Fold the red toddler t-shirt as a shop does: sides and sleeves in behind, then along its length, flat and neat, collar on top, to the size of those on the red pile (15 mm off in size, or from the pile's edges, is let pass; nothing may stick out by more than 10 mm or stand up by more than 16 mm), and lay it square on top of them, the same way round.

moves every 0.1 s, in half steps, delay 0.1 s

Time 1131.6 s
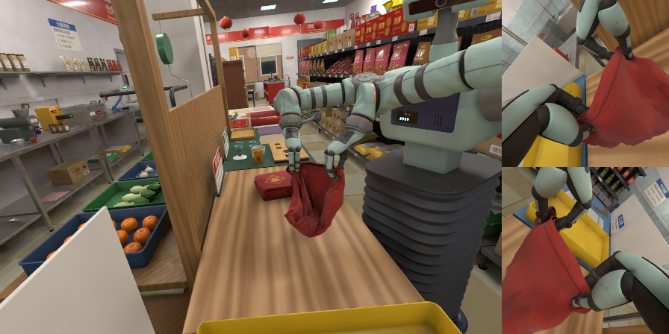C521 R524563404500600500478500402001t511530606i517543606m504544607e533530499 L547562387500600500589500546000t511462602i520454605m503452605e609498338

R504498481 L504498481 B496491500
R504496481 L504496481 B497492500
R504496482 L504498482 B497493500
R503498486 L503498486 B497494500
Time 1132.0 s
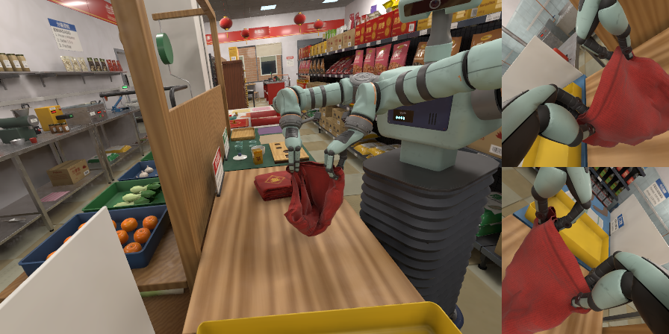C521 R524563404500600500478500402001t511530606i517543606m504544607e533530499 L547562387500600500589500546000t511462602i520454605m503452605e611499339

R504498493 L504498493 B498496500
R503496497 L503496495 B499497500
R503496497
hold
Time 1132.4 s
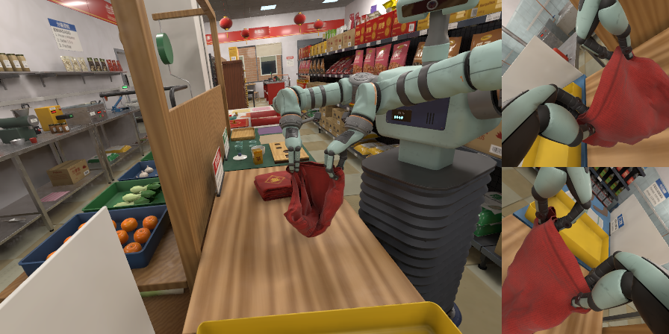C521 R524563404500600500478500402001t511530606i517543606m504544607e533530499 L547563388500600500589500546000t511462602i520454605m503452605e612499340

hold
hold
hold
hold
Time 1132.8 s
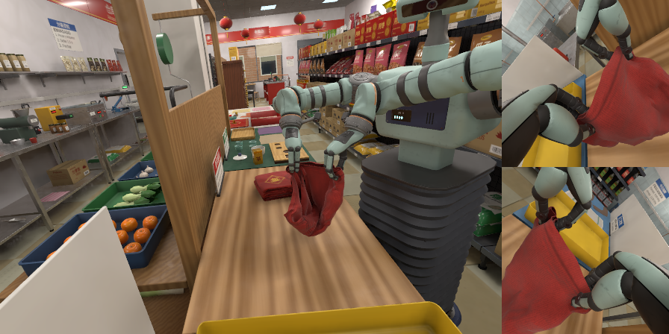C521 R524563404500600500478500402001t511530606i517543606m504544607e533530499 L547563387500600500589500546000t511462602i520454605m503452605e612499340

hold
hold
hold
hold
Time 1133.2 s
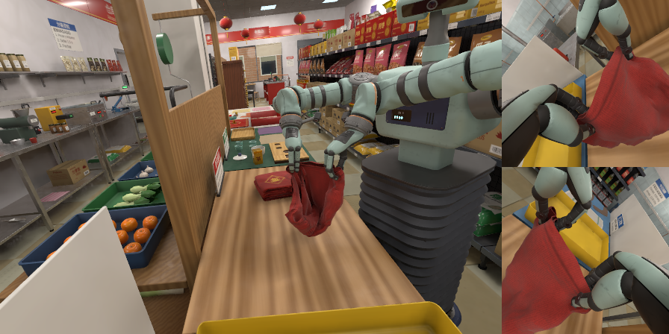C521 R524563404500600500478500402001t511530606i517543606m504544607e533530499 L547563387500600500589500546000t511462602i520454605m503452605e612499340

hold
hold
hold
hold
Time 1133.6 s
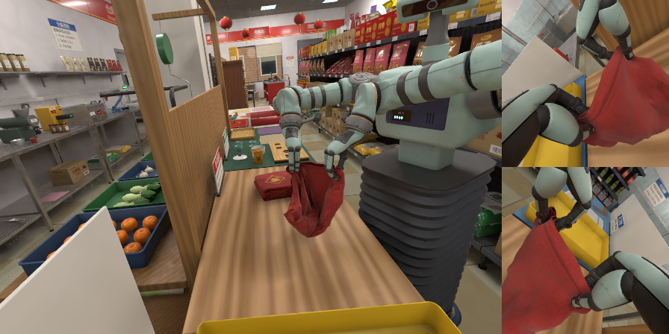C521 R524563404500600500478500402001t511530606i517543606m504544607e533530499 L547563387500600500589500546000t511462602i520454605m503452605e612499340

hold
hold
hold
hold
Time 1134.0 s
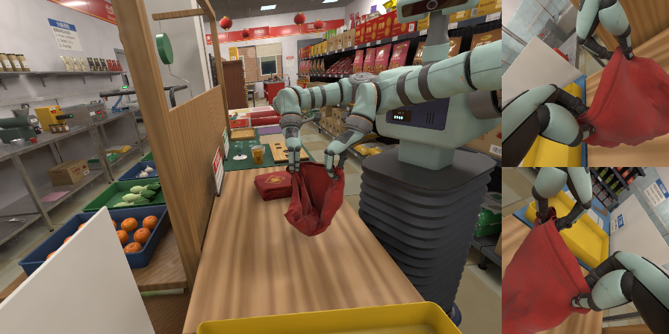C521 R524563404500600500478500402001t511530606i517543606m504544607e533530499 L547563387500600500589500546000t511462602i520454605m503452605e612499340

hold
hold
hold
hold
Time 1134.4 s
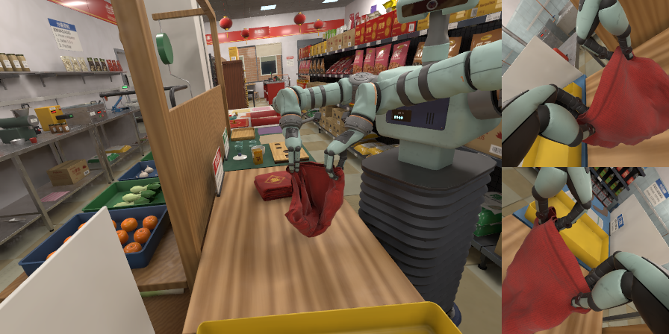C521 R524563404500600500478500402001t511530606i517543606m504544607e533530499 L547563387500600500589500546000t511462602i520454605m503452605e612499340

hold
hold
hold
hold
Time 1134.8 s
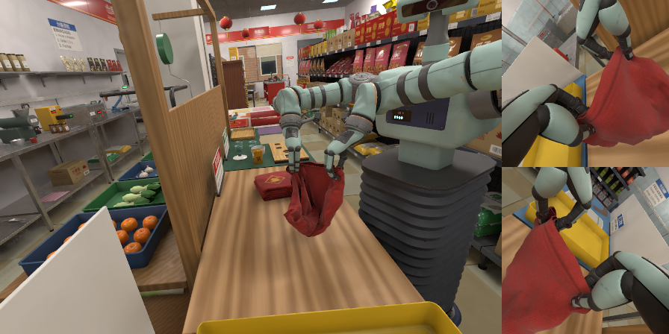C521 R524563404500600500478500402001t511530606i517543606m504544607e533530499 L547563387500600500589500546000t511462602i520454605m503452605e612499340

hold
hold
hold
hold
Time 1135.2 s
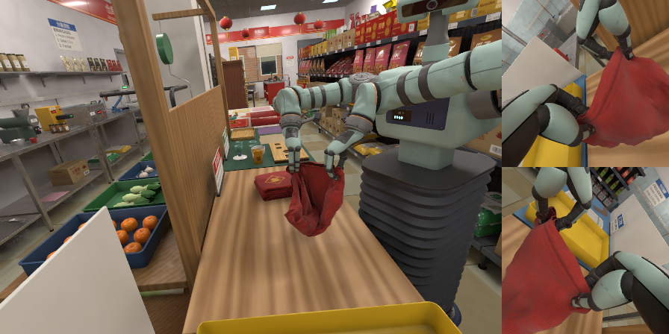C521 R524563404500600500478500402001t511530606i517543606m504544607e533530499 L547563387500600500589500546000t511462602i520454605m503452605e612499340

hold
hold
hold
R494498492 L494498492
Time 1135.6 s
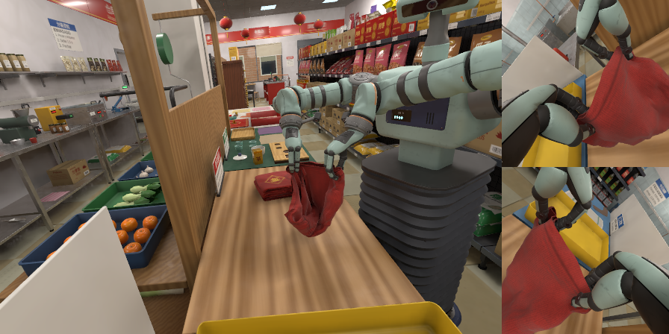C521 R524563404500600500478500402001t511530606i517543606m504544607e533530499 L547563387500600500589500546000t511462602i520454605m503452605e612499340

R483498484 L483498484
R472498477 L473498475
R464498471 L464498471
R458498468t504522492i499487494m500491495 L458500468
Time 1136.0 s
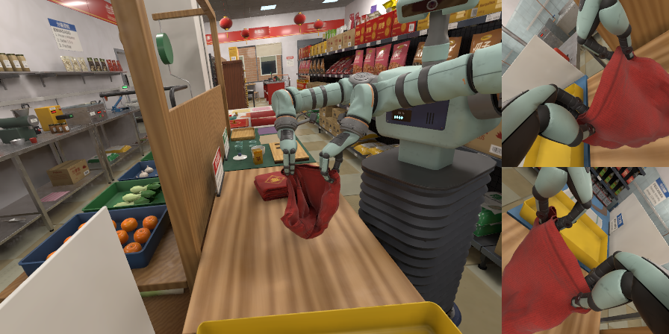C521 R518563399500600500478500402001t511530606i517543606m504544607e533530494 L541563382500600500589500546000t511462602i520454605m503452605e612502339

R456500467t504525491i499485494m500490495 L458500468
R458502470t505528489i499483493m500489495 L460500470
R461502475t505530487i499481491m501488494 L461502473
R464502479500500500500t505533485i497481490m502488493 L462504477
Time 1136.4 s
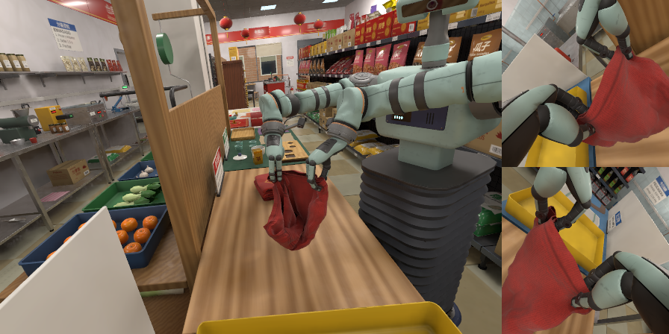C521 R508564392500600500478500402000t510530606i518542605m501543607e534531484 L531564376500600500589500546000t511462602i520454605m503452605e610505340

R467504482t506535484i497480490m503487493 L465506482
R469504485 L469506485
R470506487 L472506487
R475508492 L475508492
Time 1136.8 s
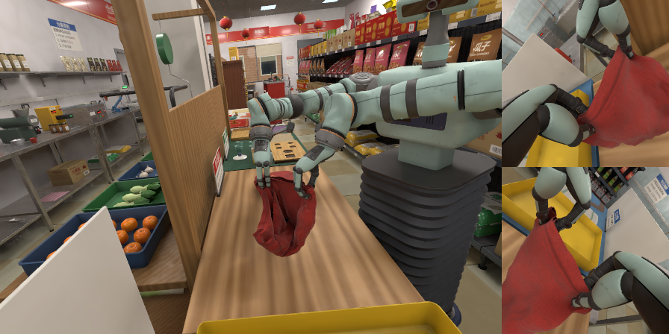C521 R500566388501600500478500402000t510530606i518542605m504543607e536531476 L524566372500600500589500546000t511462602i520454605m503452605e607509342

R476510497500500502500t505532486i497482491m501488493 L477510495
R478516499t504524491i498487494m500490495 L478518499
R481526502t504520494i498490496m501492496 L479528503
R482538506t504521493i497489495m503492496 L482538506
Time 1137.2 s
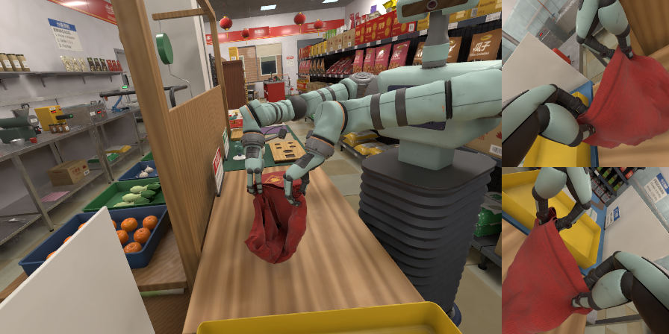C521 R495570387500600500478500402000t510530606i519542606m501543607e538532472 L518571371500600501589500546000t511462602i520454605m503452605e603513345

R486544509 L486542507
R493536513m501491496 L494536509
R503524513500502502500 L502526509498502500500
R511518515500506502500 L508518510498506502500
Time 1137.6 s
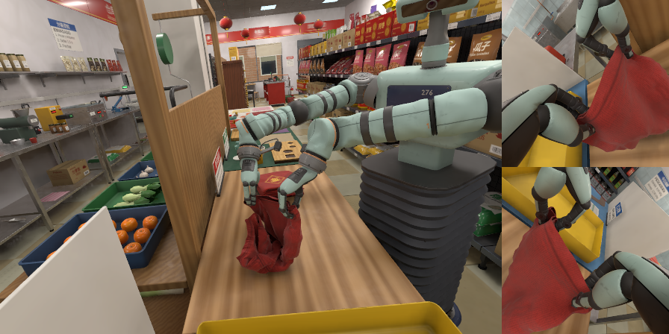C521 R493579389500600500478500403000t510530606i514543605m503543607e538537472 L516579372500600500589500546000t511462602i520454605m503452605e601518347

R519514517498510502500 L512514511500510502500
R528512521498516502500 L517512508497514503500
R534510522497518503500t505522493i502487495 L521510507497518503500
R538506523495518503500t505525491i502485494m501490495 L525508508497520503500
